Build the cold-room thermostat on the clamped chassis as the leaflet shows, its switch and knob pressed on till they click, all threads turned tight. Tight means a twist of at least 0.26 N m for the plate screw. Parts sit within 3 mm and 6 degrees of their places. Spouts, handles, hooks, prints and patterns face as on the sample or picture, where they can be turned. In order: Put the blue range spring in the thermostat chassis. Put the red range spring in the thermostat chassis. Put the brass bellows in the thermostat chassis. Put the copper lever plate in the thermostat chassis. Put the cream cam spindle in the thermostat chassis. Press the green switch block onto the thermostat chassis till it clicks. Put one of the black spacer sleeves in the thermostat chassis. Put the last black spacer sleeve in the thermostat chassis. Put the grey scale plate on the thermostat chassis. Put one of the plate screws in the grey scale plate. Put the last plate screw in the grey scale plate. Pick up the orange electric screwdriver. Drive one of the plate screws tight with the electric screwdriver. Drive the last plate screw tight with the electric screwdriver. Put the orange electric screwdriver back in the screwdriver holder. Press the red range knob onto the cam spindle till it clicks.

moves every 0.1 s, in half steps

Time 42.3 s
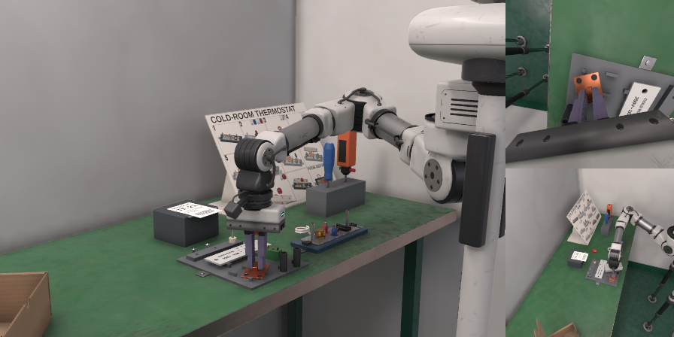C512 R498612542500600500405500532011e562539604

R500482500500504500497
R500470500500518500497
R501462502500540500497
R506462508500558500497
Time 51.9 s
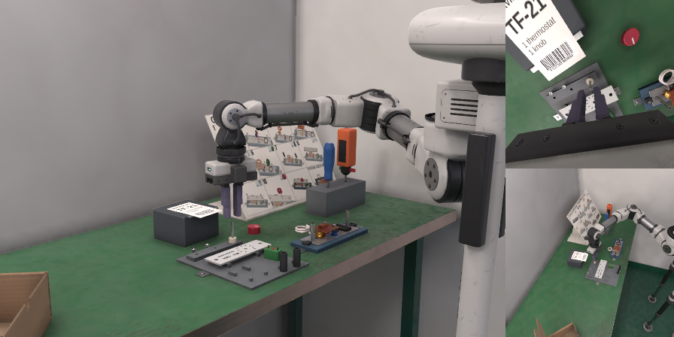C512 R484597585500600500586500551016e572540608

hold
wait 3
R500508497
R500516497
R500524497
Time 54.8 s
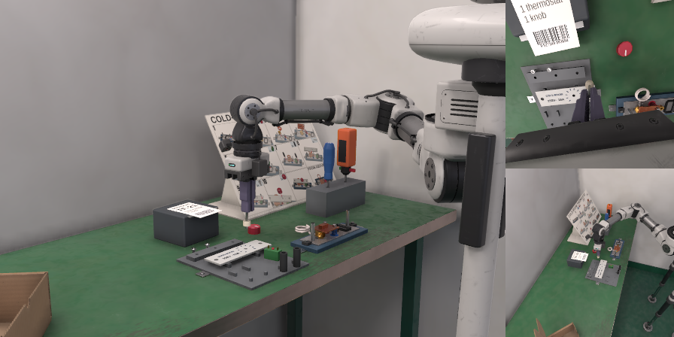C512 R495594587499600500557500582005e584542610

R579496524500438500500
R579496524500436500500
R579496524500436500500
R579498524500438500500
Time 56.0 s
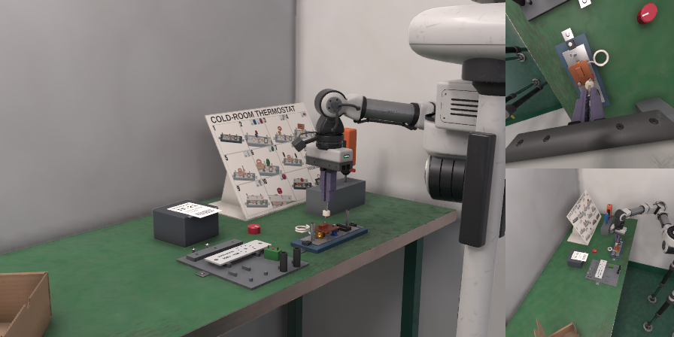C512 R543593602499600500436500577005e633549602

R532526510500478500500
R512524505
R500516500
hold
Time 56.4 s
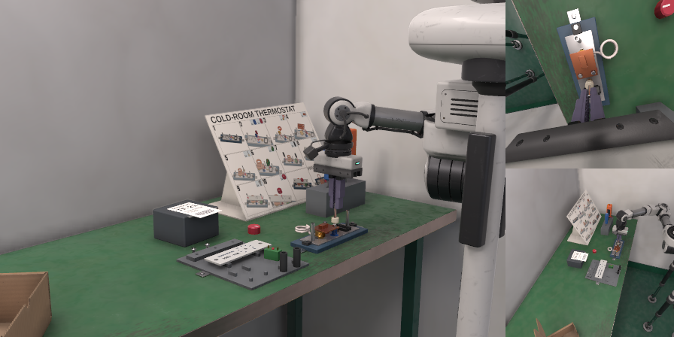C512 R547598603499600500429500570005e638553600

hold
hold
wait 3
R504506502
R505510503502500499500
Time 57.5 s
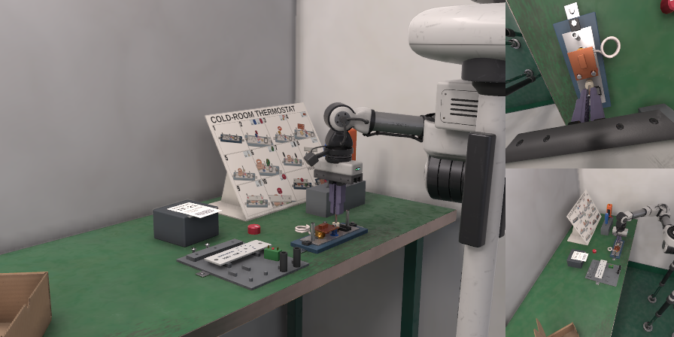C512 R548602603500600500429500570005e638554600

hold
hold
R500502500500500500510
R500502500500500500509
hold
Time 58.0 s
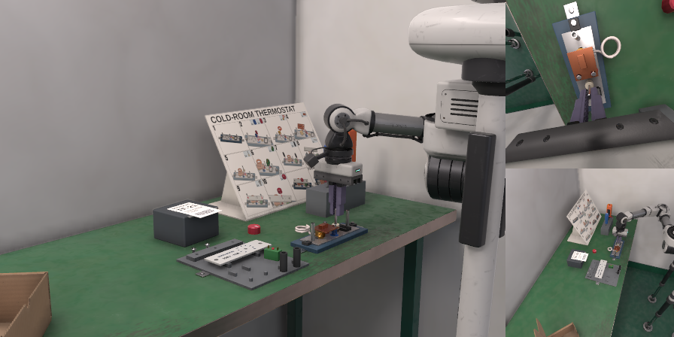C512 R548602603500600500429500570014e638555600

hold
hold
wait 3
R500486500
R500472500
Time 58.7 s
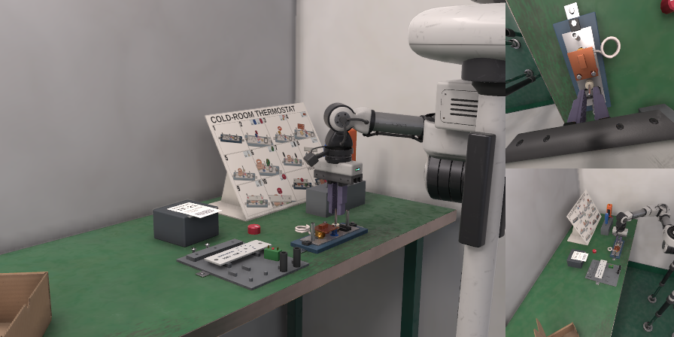C512 R548600603500600500429500570014e638554600

R499458498500498500500
R494454492500496500527e493462501
R478466479500494500500e478460508
R461488462499494498500
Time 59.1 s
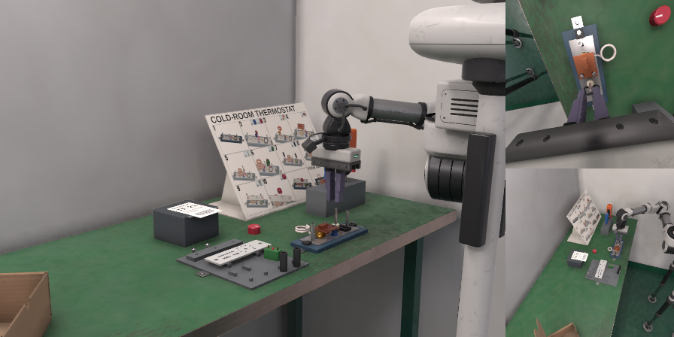C512 R545593601500600501427500568014e636548600

R442506442499492498500
R430512430500490500500
R424512426500490500500
R422514424500490500500
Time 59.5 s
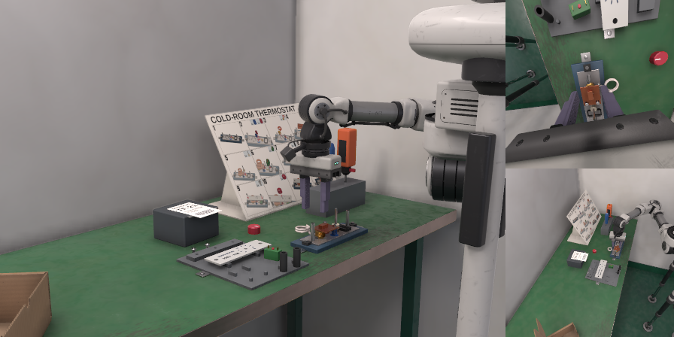C512 R531595587501600500422500563041e621545606

R422516424500490500500
R422514424498490501500
R424514426498492501500
R426514429498492501500
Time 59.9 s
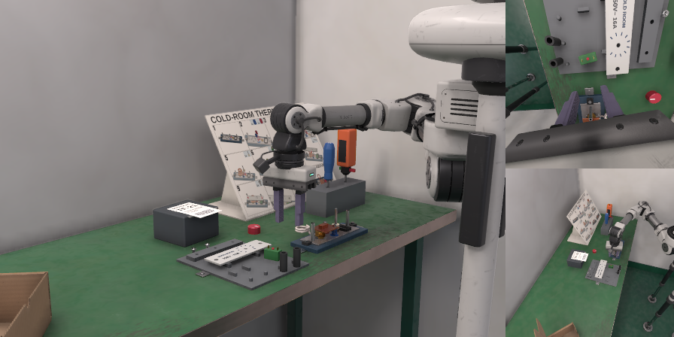C512 R515598571500600500418500558041e599543611

R442520442500492500500
R457528457
R475530476
R490524490
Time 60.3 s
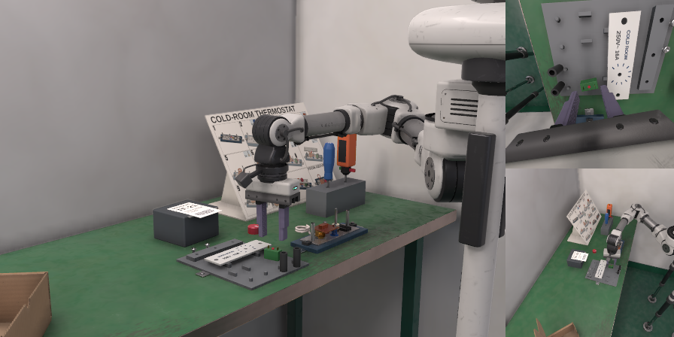C512 R507603563501600500417500556041e584544611

R499514498
hold
hold
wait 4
R502508499
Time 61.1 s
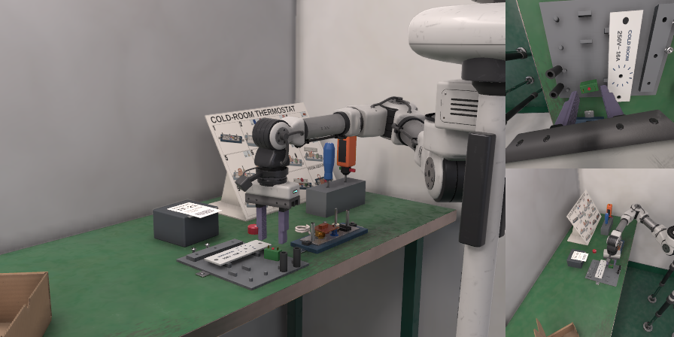C512 R507605563500600500417500556041e584545611

R502518499500502500500
R500526497e501522504
R500530497500502500500e501524504
R500528500e498514501
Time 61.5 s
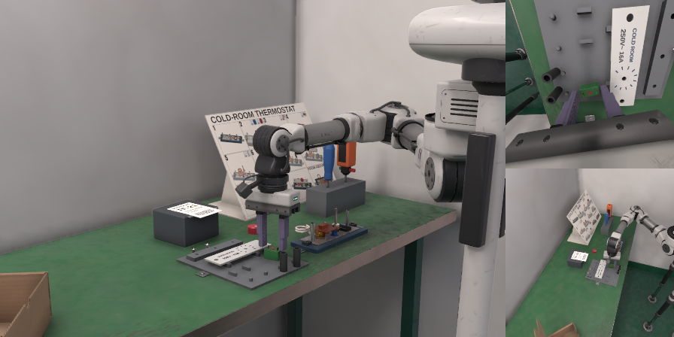C512 R507609563500600500417500556041e584548611

R500520500e503510503
R500512500e501506502
hold
hold
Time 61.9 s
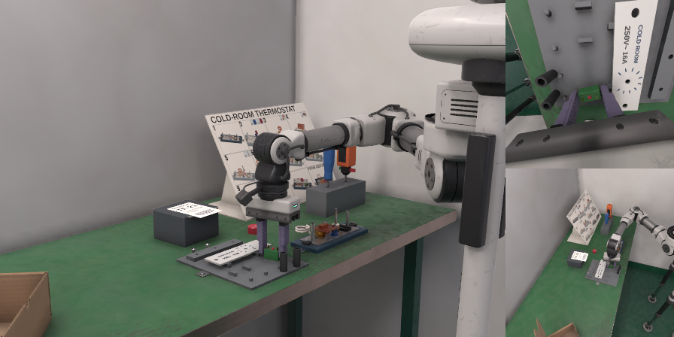C512 R507612563500600500418500557041e584550611

R500498500500500500460
hold
hold
hold
hold
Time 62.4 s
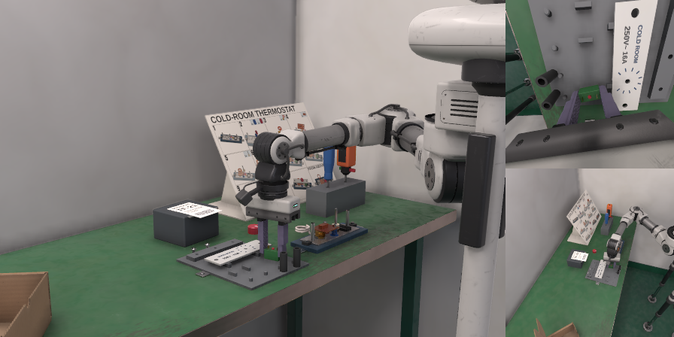C512 R507612563500600500418500557035e584549611

hold
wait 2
R500486500
R501472502
R505456506500502500500
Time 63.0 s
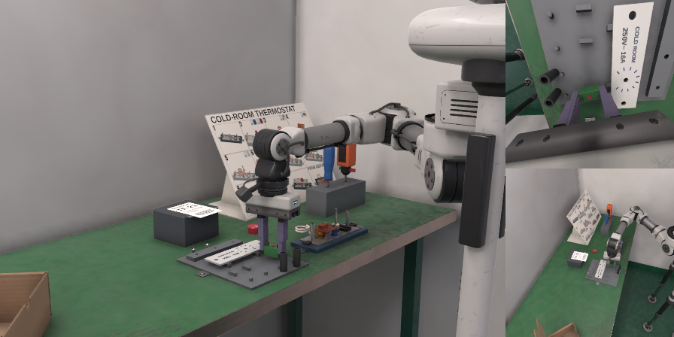C512 R507609563500600500418500557035e584548611

R514452514500504500500
R533460535500506500500
R556472555500506500500
R571478571500506500500
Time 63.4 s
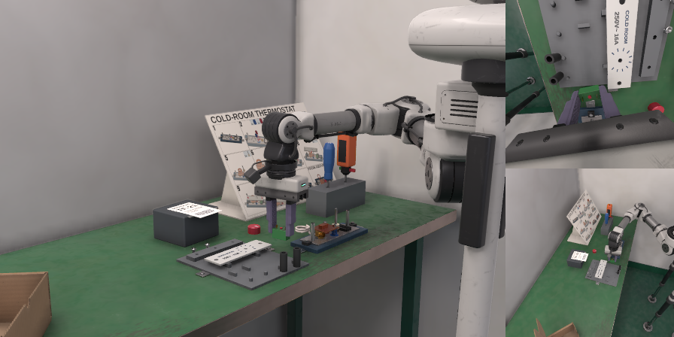C512 R513601569500600500420500559035e594545611

R579478578500508500500
R580478579500508500500
R581478581500508500500
R580478579502508499500
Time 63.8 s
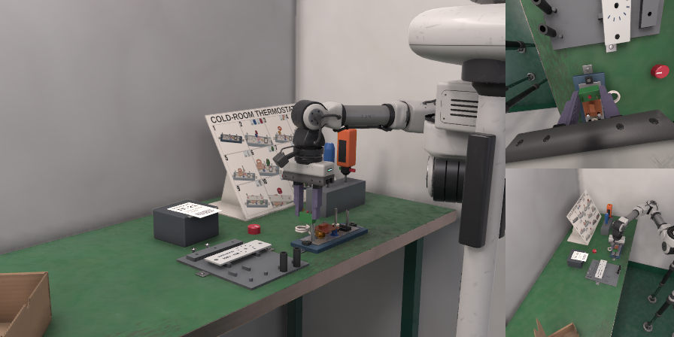C512 R530597586499600500423500564035e618545607

R579480580502508499500
R576482577502506499500
R571488571500506500500
R556510555500506500500
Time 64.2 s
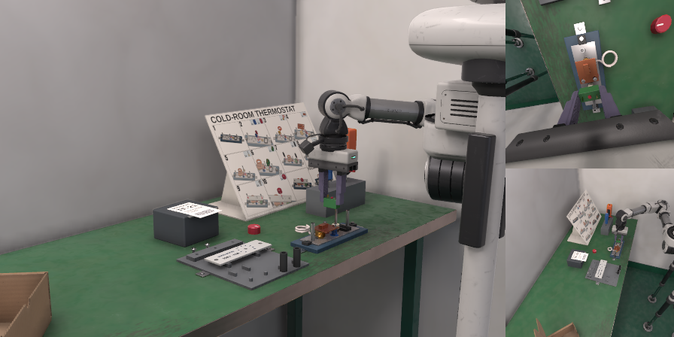C512 R546593601500600500426500567035e636546600

R539532541500506500500
R522552524
R513556513
R505548503
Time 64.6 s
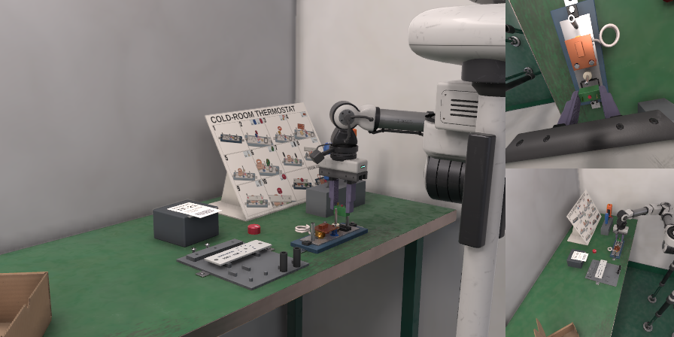C512 R552602607500600500428500569035e642552597

R501534502500502500500
R500518500
R500506500
hold
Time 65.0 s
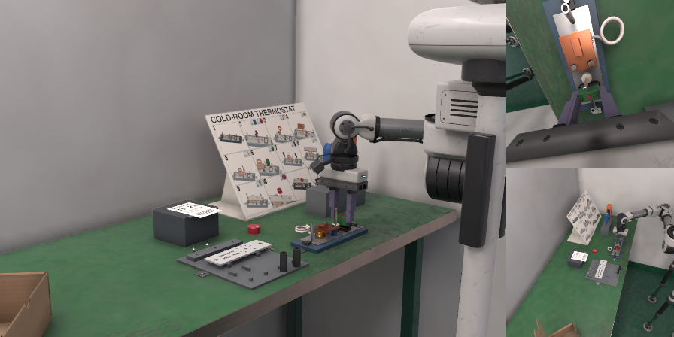C512 R552607607500600500428500570035e642554597

hold
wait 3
R500504500500498500500
R501510502
R501514502
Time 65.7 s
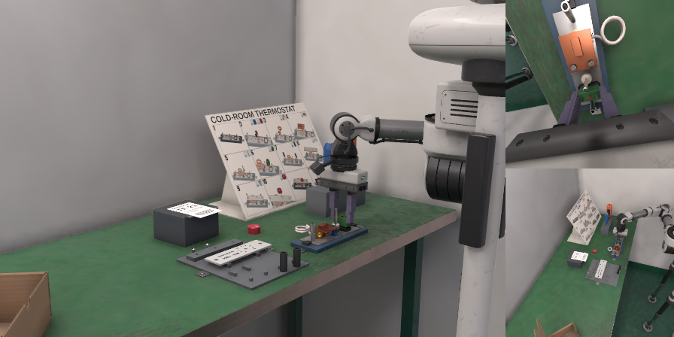C512 R552608608500600500428500569035e642554597

R500514500
R500512500
R500510500
hold
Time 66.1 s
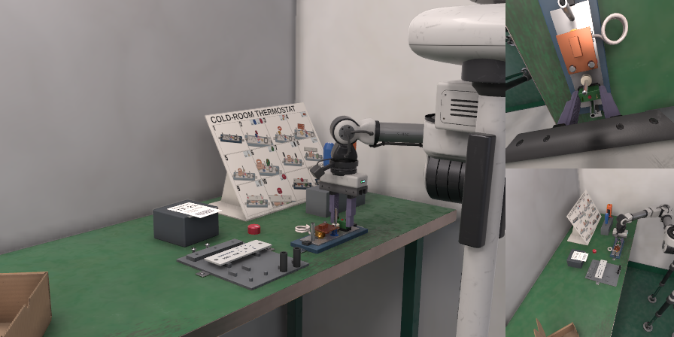C512 R552610608500600500428500569035e642555597

hold
R500508500
R500514500501500502500
R500520500
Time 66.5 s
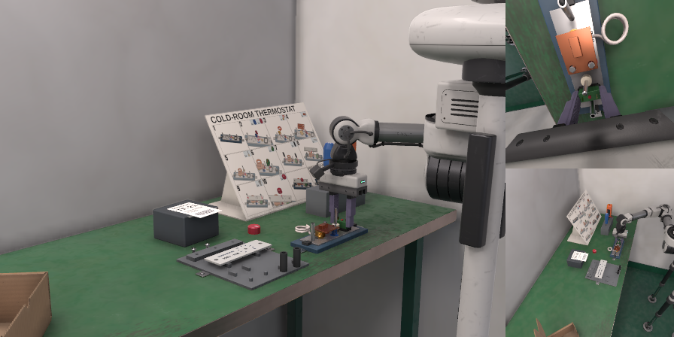C512 R552610608500600500428500569035e642555597

R500524500
R500526500
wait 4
R500530500
R500532500
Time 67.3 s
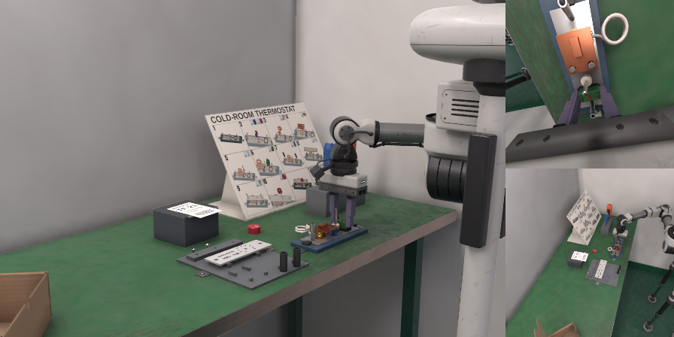C512 R552610608500600500428500569035e642555597

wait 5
R500536500
R500540500
Re503524500
hold
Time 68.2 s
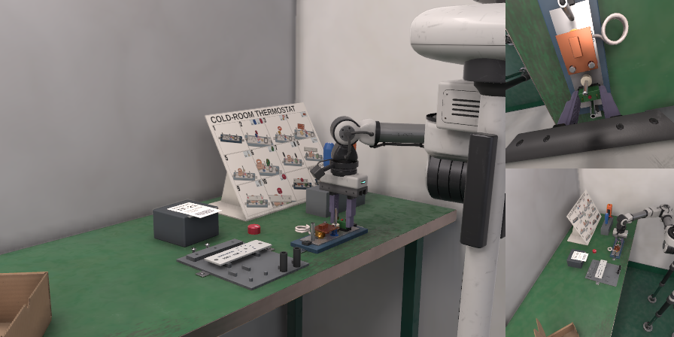C512 R552610608500600501428499569035e642556597

hold
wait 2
R500534500
R500526500
R500516500
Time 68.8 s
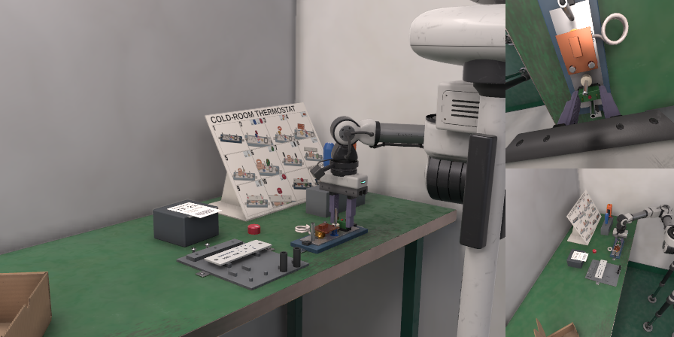C512 R552610608500600501428499569035e642556597

R500506500
R500500500
R500496500
hold
hold
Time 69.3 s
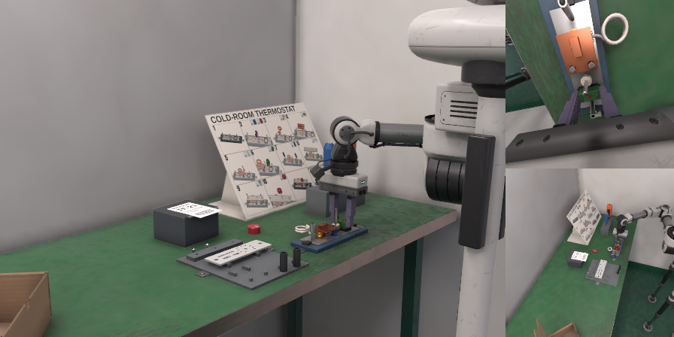C512 R552610608500600501428499569035e642556597

hold
R500496500499500498510
R500496500500500500509
hold
hold
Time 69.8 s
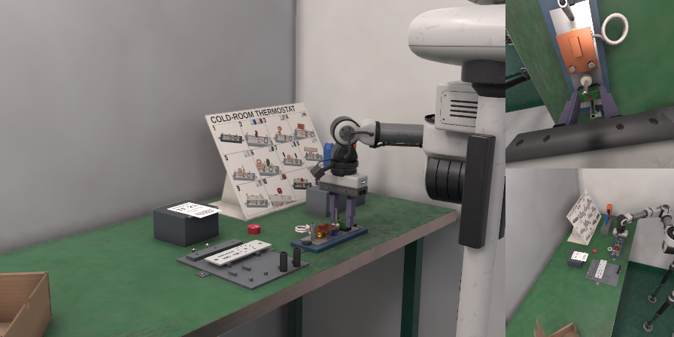C512 R552610608500600501428499569039e642556597

hold
hold
hold
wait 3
R500488500
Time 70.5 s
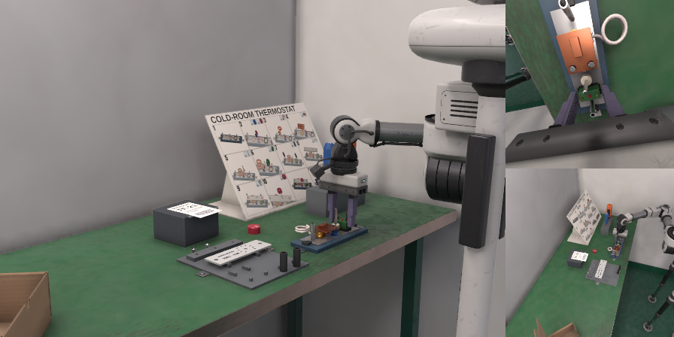C512 R552609608500600501428499569044e642555597

R500472500
R500450497
R494440489499500498482
R479450465
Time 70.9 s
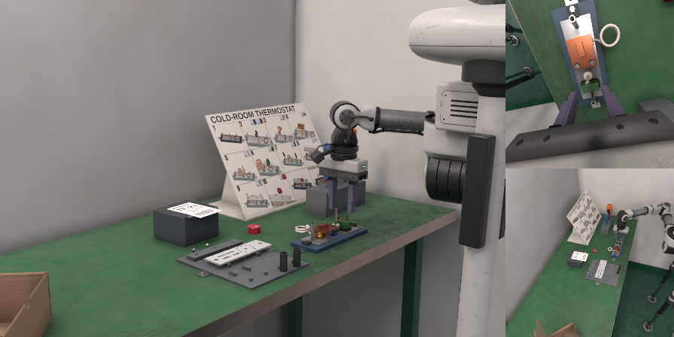C512 R551599606500600500428500569044e642551597

R462468441
R450486420
R442494410e434488533
R438500406
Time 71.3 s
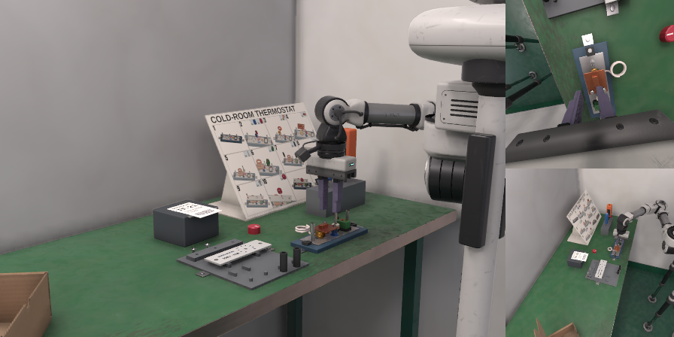C512 R540596589500600500428500569026e632546602

R437500404
R439500403
R439500403
R437500404
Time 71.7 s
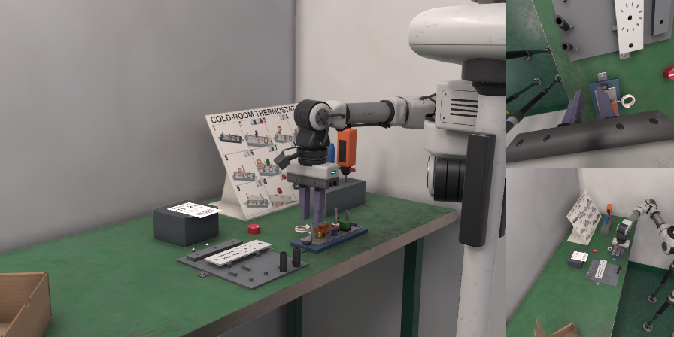C512 R527596570500600500428500569026e612542608

R438500406500500500500
R440500407
R442502410
R452512426
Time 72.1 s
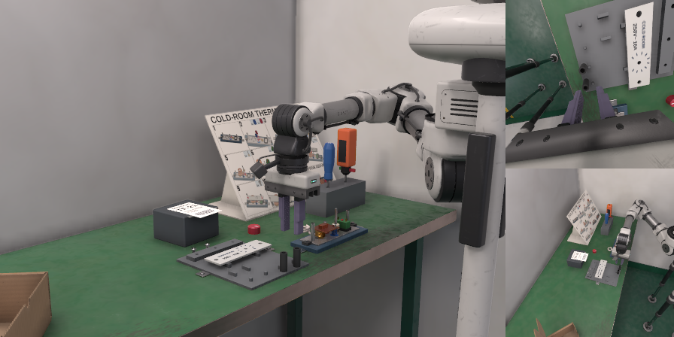C512 R515596551500600501428500569026e587536609

R467524447
R482528471
R493526488
R499516498
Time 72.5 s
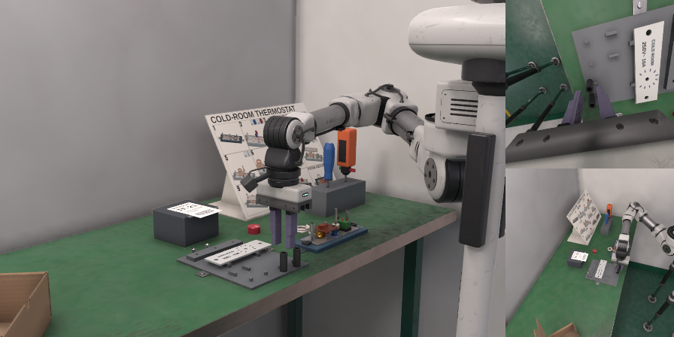C512 R512602545500600501428500569026e577537608

hold
hold
hold
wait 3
R500510500e496512501
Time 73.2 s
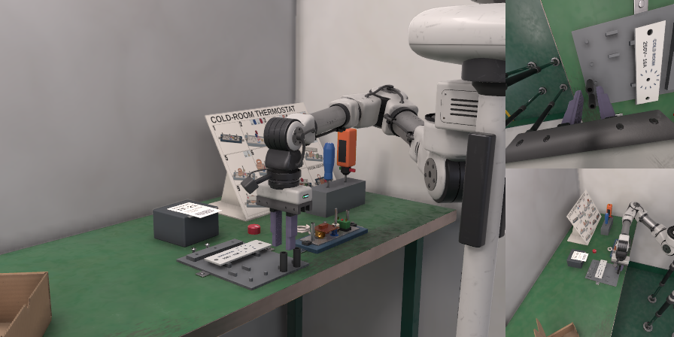C512 R512602545500600500428499569026e577537608

R499520498
R499530498499500498500
R500534500
R500530500
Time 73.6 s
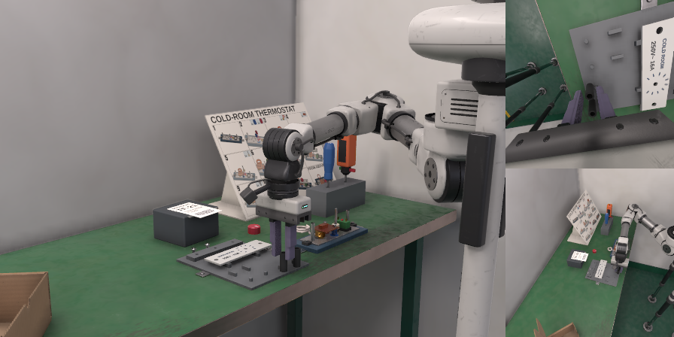C512 R512608545501600500428500569026e576541609

R500522500
R500512500
hold
hold
R500500500500500500484
